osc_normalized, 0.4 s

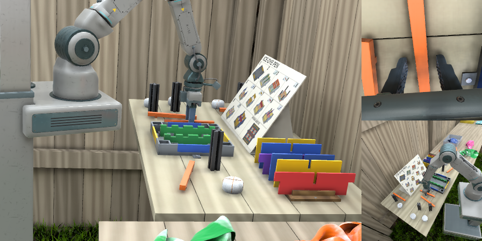R 497 -13 16, -1 0 -100, -32 -95 0, 40. Base. Camera -481 -1554 544, 50 82 -28, 86 -50 8

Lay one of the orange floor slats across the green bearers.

[0.001, 0.000, -0.002, 0.000, 0.000, 0.000, 0.95, 0.000, 0.000, 0.000]
